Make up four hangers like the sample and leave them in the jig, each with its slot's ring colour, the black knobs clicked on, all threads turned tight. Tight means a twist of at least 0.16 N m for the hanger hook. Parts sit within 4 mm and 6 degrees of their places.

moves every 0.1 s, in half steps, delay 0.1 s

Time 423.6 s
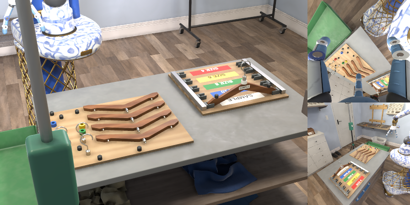C530 R367646651499600500579501561142t500418647i571541647m429541647e377553726

hold
R500506500
R500520500e500518500
R500536500e500536500
R500544500e500542500
R500544500e502540499
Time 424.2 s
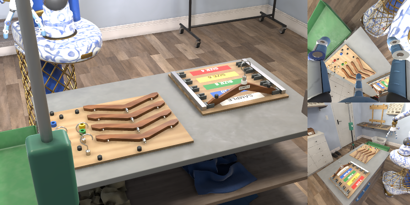C530 R367652651499600500579501561142t500418647i571541647m429541647e377557725

R500540500e500540500
R500526500e497538505
Re497522505
hold
hold
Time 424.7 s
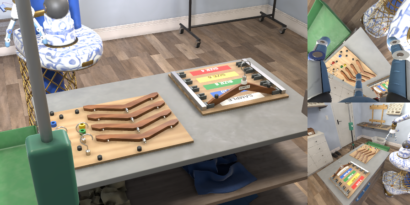C530 R367660651499600500579501561142t500418647i571541647m429541647e377566726

hold
hold
B501501499
B504506495
B510515489
B516525482
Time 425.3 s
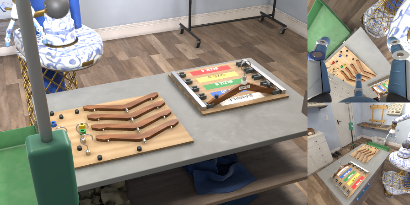C530 R367660651499600500579501561142t500418647i571541647m429541647e378566726

B522534476
B527541471
B531546467
B533550463
B535552461
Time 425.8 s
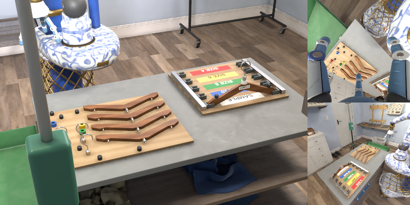C530 R383660654499600500585501553142t500418647i571541647m429541647e400566727

B536553461
B535552463
B533549465
B530544467
B526538471
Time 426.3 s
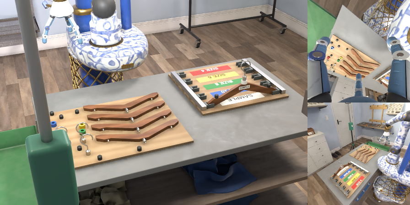C530 R405660655499600500592501540142t500418647i571541647m429541647e434566725

B520531477
B514523484
B509514491
hold
hold
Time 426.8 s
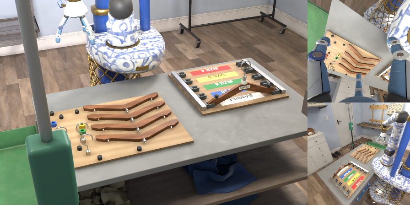C530 R418660653499600500595501533142t500418647i571541647m429541647e451566721

hold
hold
Rt500502500i497498500m503498500
Rt500504500i494496501m506496501
Rt500524506i479488506m514492504
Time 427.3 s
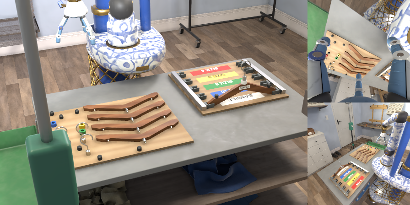C530 R417660653499600500595501533142t500419647i570540647m430540647e451566721

Rt500531507i479488505m515492504
Rt500531505i479488503m513493502
Rt500528501i479488501m509495500
Rt500520499i479488499m507496499
Rt500514497i479488497m507496499
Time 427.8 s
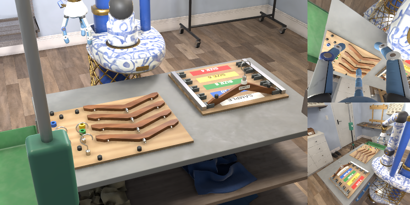C530 R417660653499600500595501533085t500457654i543524652m448530650e451566721

Rt500511496i484491496m507496498
Rt500511494i489494495m506496498
Rm506496498
hold
hold
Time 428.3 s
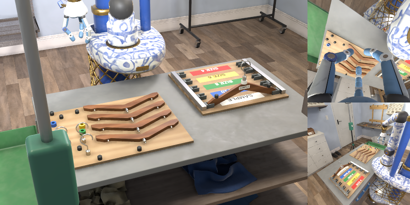C530 R417660653499600500595501533047t500477648i520512647m458524648e451566721

R500500500500502500500
R502502499500506500500m501500499
R503504495500512500500
R505506490500520503500
R506508489500526503500
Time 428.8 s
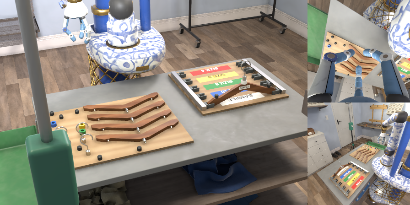C530 R418660653499600500597501526042t500479646i519511646m461523646e451566720

R509510486498532501500
R511512485498538501500
R512514484500544503500
R515516481500550503500
R517518480498554501500
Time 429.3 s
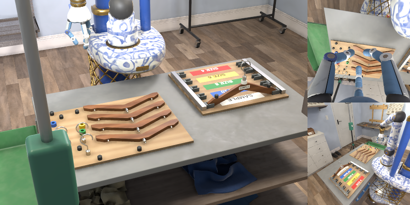C530 R421664648496600500599504489042t500479646i518511646m461523646e452566716

R518520479497560503500
R520522477497564503500
R523526477496568501500
R524528476494572502500
R526528478496574501500
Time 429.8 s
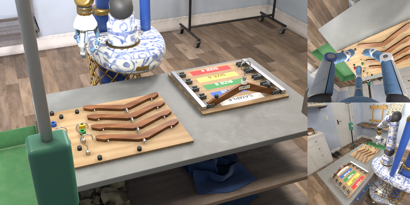C530 R426670642494600500575504434042t500479646i518511646m461523646e454566709

R528530478496576501500
R530532479494578500500
R531534481494580500500
R530534482494580500500e502506469
R531534484494580500500e499506472
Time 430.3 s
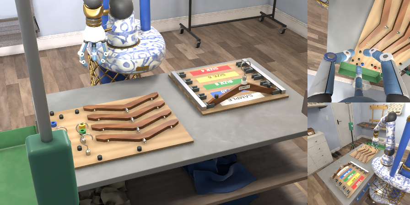C530 R435679636493600500510501401042t500479646i518511646m461523646e457567699

R533534487493580498500e502508472
R535536488493580498500e505508472
R533534489496578498500e503508470
R532534491497576497500e503510470
R532532491495572497500e504510475
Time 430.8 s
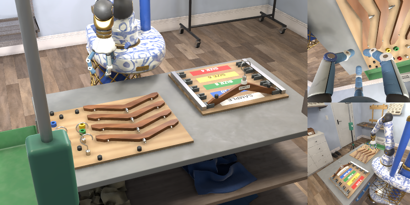C530 R444689632494600500439496421042t500479646i518511646m461523646e457570691

R532530494495568497500e504508478
R530528498497566497500e503508476
R528528499499562496500e501508477
R527526497499556496500e501508480
R523522499497550497500e501508483
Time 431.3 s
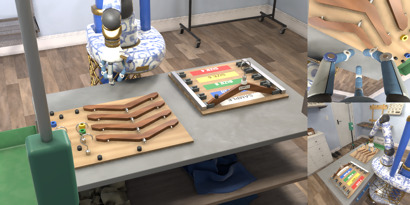C530 R452698631497600500404497473042t500479646i518511646m461523646e459572684

R521520500499544498500e501506486
R520516501500540497500e501506489
R514514501500534497500e501506489
R511510501500526497500e501504492
R511508501499518498500e500502494
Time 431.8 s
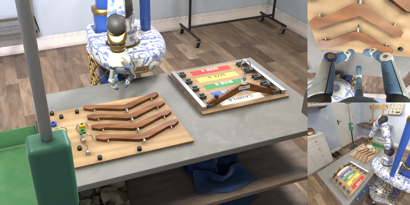C530 R458703631499600500401499512042t500479646i518511646m461523646e459574679

R507504502500512500500
R503502500500506500500
hold
hold
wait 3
R505520485
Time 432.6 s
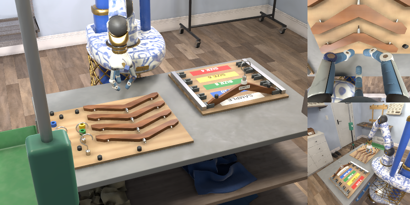C530 R459704631500600500402500519042t500479646i518511646m461523646e459575678

R509542468
R514554458
R514556458
R509552471
R505544485
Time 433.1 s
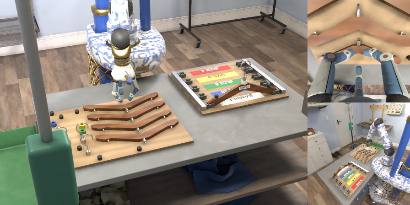C530 R462715623500600500402500519042t500479646i518511646m461523646e462583665

R502536496
R502528499
R500514500
hold
Ri500500501
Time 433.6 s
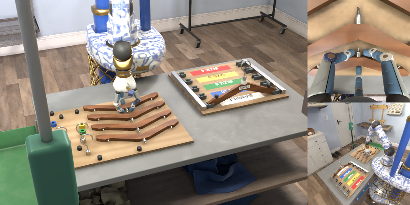C530 R462724621500600500402500519042t500479646i518511646m461523646e462589658

Rt500499501
Rt500502500i499499500m502499500
Rt500505500i496498500m504497500
hold
Rt500505500i496498500m504498500
Rt500505500i496498500m504498500
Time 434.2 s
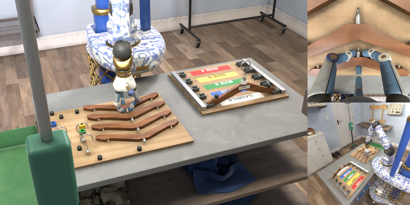C530 R462724621500600500402500519034t500484646i515509647m465520646e462589659

Rt500505500i496497500m504498500
Rt500505500i496497500m504498500
Rt500499500i500499500m504498500
Rt500503498i496497497m504498499
Rt500508495i489494494m510494497
R500502500t500514493i484491490m515491495
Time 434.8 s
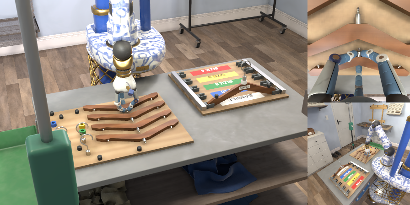C530 R462724621500600500402500519026t500487647i512507647m469518647e462589659

Ri485491491m515491495
Rm515491495
Ri486490491
hold
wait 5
R504472502
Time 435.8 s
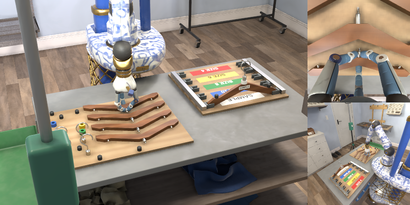C530 R462724621500600500402500519023t500489646i510507646m470518646e462589659

R511448501499500498500
R532450506492498497500
R556464509488498495500i487489492
R580472512485498495500
R595478515481498493500
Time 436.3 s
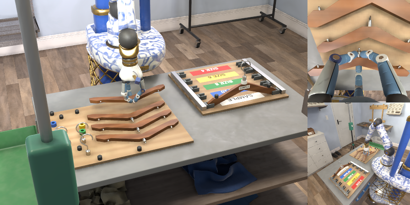C530 R472713622503600493402504518023t500489646i511507646m470518646e465582667

R601480515478498493500
R601478515478498493500
R600478516476498491500
R598478518475498490500
R598476518472498490500
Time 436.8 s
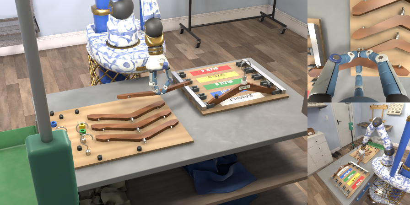C530 R500707626510595471402515514023t500489646i511506646m470518646e478577680

R601476518472498490500
R601476521471498488500
R599474519468498488500
R597472519465498488500m514490495e578522591
R597474519464498486500
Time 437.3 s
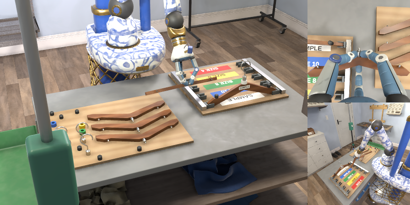C530 R528700630520582446404528507023t500489646i511506646m470518646e497578699

R595476523464500486500
R588480524465500488500
R582484529465500488500
R576488535464500486500
R571492539464500486500e547576599
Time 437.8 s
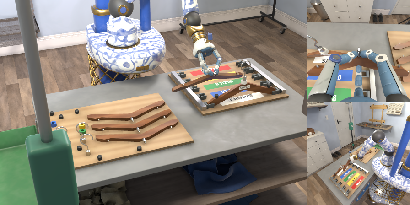C530 R553693636529556423409540495023t500489646i510506646m470517646e515589725

R564496542467500487500e539586599
R559500546467502487500e529590594
R556502549464502486500
R553506552464502486500
R551508551467502487500t500511494i488489491
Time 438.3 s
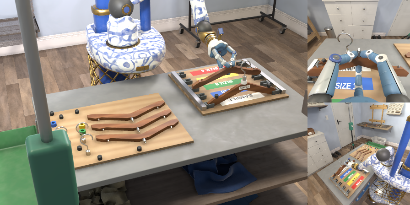C530 R571691648533523409414548481023t500489646i510506646m470517646e525612751

R545512545471502488500
R539518538475502490500
R525530526483500493500
R513536512492500497500
R504524505496500498500
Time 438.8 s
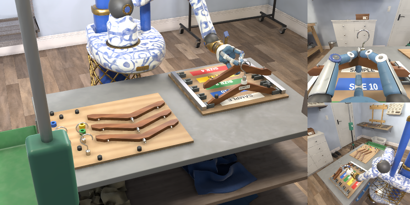C530 R581696658533499406418550471023t500488646i511506646m470517646e528632759

R500506500
R499498498500498500500
hold
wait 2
R500500500
Rt500512494i489489492
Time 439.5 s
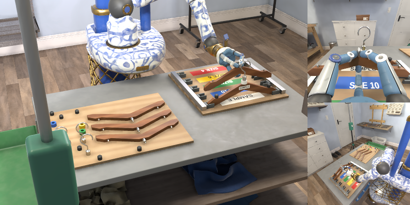C530 R581698658533498406419550470023t500488646i511506646m470517646e529636759

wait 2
R486506493498500501500e498512507
R474516486e498522510
R479520489498500501500
R490520495498502501500
R495520497
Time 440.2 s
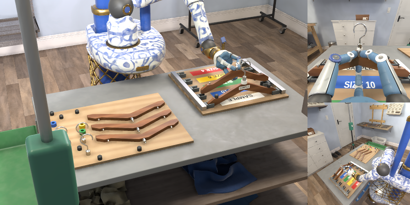C530 R577701656534497406418549469023t500488646i511506646m470517646e529640760

R499520498
R500520500
R499518498
R499510498
hold
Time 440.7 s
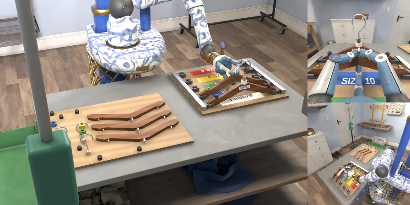C530 R577706656533497406418549470023t500488646i511506646m470517646e530645759

hold
Rt500496499i504502500m494504500
hold
Rt500496499m493504501
Rt500495499i504502499m493504500
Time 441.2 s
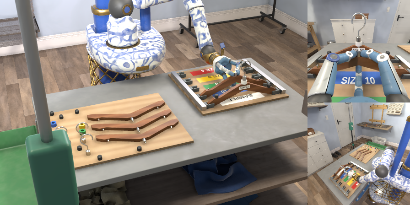C530 R577707656533497406418549470030t500485645i513507646m466519646e530645759

Rt500495501i504502500
Ri504503501m497502500
Rm499501500
hold
hold
R493500522
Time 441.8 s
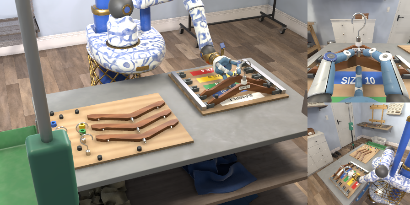C530 R577707656533497406418549470042t500479646i518510646m461523646e530645759

R486496542
R486472536e488452511
R487450519501500502500e490430498
R476442503508502503500e485418495
R458448492515502505500e481402482
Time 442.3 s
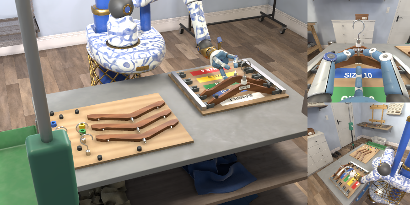C530 R574703663533498406418549470042t500479646i518510646m461523646e527636761

R439460473524504509500e483390459
R428470457529504512500e478392450
R430474439532504512500
R438478424533504511500
R448480413533502511500
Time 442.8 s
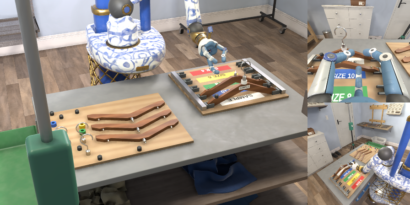C530 R558692654530523407413546483042t500479646i518510646m460523646e522607750

R451478410533502511500
R446480414535502509500
R439484421536500511500
R432490432536500511500
R423494443533500511500m501500500
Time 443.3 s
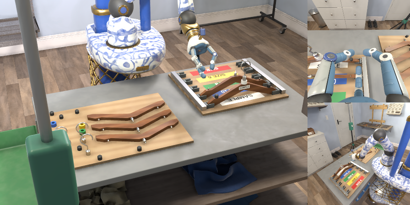C530 R542688631524555420408540500042t500479646i518510646m460523646e510585722

R415500455533500511500
R409506466535500509500
R404510475535500509500
R399514482533500511500
R398514483533500511500
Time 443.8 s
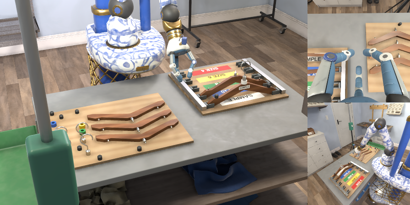C530 R517690620518580442405529511042t500479646i518510646m461523646e489574701

R398514483533500511500
R398516483533500511500
R398516483532500509500
R398516483532500509500e462514448
R400516484532500509500
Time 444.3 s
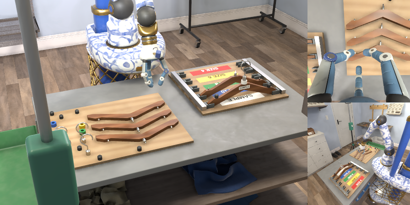C530 R489695617509595470403515517042t500479646i518510646m461523646e473573687

R407516486531500508500
R422518486526500509500
R448524490521500508500
R475528496515502505500
R490518498508502503500
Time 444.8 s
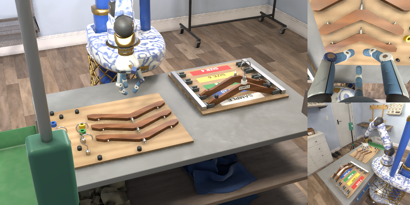C530 R466700614502600496402502519042t500479646i518510646m461523646e468579673

hold
hold
hold
hold
R505522485
R512546468
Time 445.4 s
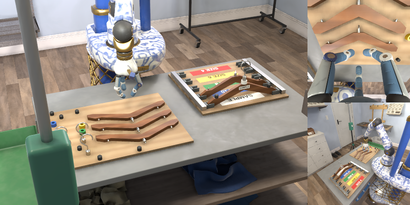C530 R465702614500600500402500520042t500479646i518510646m461523646e469581670

R513560457
R513562457
R510556469
R505546485
R500538494
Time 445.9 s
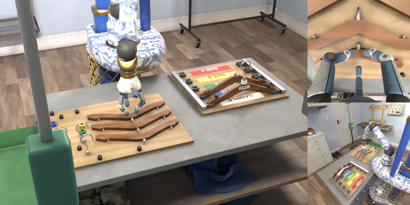C530 R468718604500600501402500520042t500479646i518510646m461523646e472593656

R502530499
R500516500498498501500
hold
R500502500500500500500i500501501m500500501
Rt500499501
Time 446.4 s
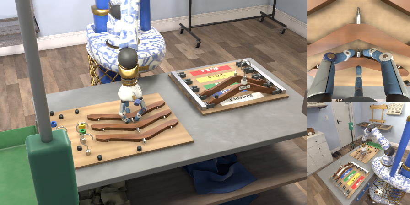C530 R468724603500600500402500519041t500479646i518510646m461522646e473597653

Rt500502500i499500500m502499500
Rt500504500i496498500m504498500
R498502501t500505500
Rt500504500m504498500
Rt500504500i496498500m504498500
